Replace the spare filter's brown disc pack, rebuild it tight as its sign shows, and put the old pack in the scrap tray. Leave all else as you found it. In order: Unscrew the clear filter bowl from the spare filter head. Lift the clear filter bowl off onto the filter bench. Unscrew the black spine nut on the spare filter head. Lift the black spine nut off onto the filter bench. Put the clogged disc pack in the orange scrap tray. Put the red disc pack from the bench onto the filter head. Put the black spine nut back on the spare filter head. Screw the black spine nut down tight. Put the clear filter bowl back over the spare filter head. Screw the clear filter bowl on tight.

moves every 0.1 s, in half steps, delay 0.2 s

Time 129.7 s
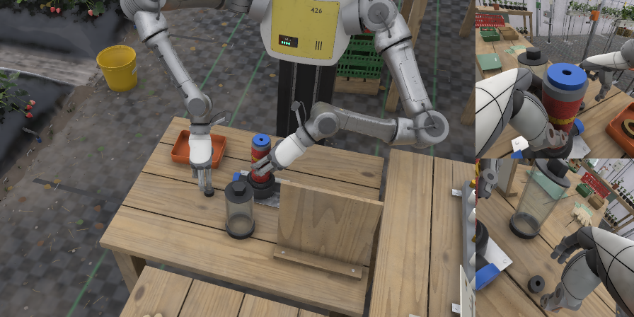C547 R476772488500600500497500400060t512512634i526589636m507588635r489543571e437655552 L519758491445577533552500585050t513483634i525418636m506417635r489453560e645744511

R503536503t500499500i500498500 L502512501
R503552503t501504500i500495500m500495500 L500516503
R503560503t501504500i500495500m500496500 L500518503
R503550503t501509499i500497499m500496499r500500499 L500520503t506464491i498518496m500518495
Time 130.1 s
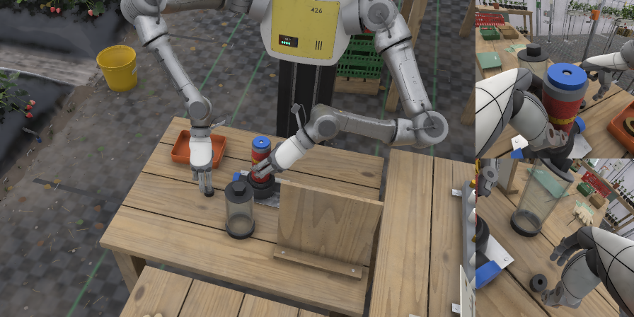C547 R476778488500600500497500400052t513516634i526585636m507584635r489543571e436662550 L519761491445577534552500585050t513483634i525418636m506417635r489453560e645746512

R500534503t500500501i500498500m500499500r500500501 L500520503
R500516503t500499500 L500516503
R500504503t500498500r500500501 L502510501t505464491
L502504501t505464491
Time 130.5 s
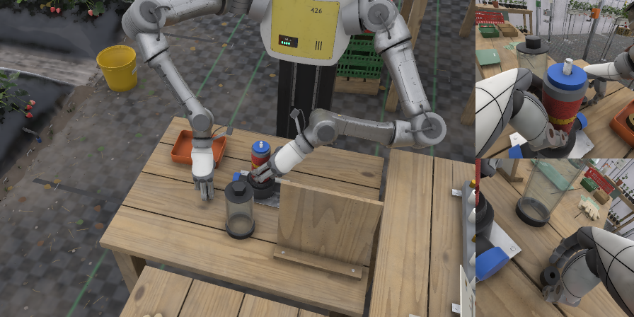C547 R477788488500600500497500400044t514521634i525581635m507581635r489543571e435670548 L519766491445577534552500585050t513483634i525418636m506417635r489453560e645749514

Rt500501500 Lt505464491
Lt505464491
Lt505464491
Lt505464491
